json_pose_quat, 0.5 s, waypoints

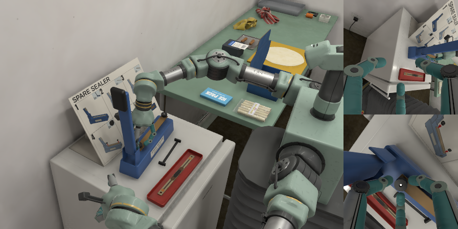R 596 64 108, -1 20 -98, 21 -96 -20, 34, tips 0 -25 147, 21 13 147, -22 12 146. L 472 408 222, 53 -54 -65, 50 -42 76, 63, tips 0 40 146, 34 -20 147, -34 -20 147. Base. Camera 102 903 968, 32 -74 -59, -90 -44 6
{"right": {"position": [0.596, 0.064, 0.108], "rotation": [0.101, -0.989, -0.104, -0.004], "gripper": 0.034, "thumb": [0.000, -0.025, 0.147], "index": [0.021, 0.013, 0.147], "middle": [-0.022, 0.012, 0.146]}, "left": {"position": [0.472, 0.408, 0.222], "rotation": [0.393, 0.829, 0.370, 0.146], "gripper": 0.063, "thumb": [0.000, 0.040, 0.146], "index": [0.034, -0.020, 0.147], "middle": [-0.034, -0.020, 0.147]}, "base": [0.000, 0.000, 0.000]}

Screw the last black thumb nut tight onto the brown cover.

{"right": {"position": [0.596, 0.066, 0.102], "rotation": [0.037, -0.986, -0.160, -0.005]}, "left": {"rotation": [0.393, 0.829, 0.370, 0.147], "gripper": 0.064}}
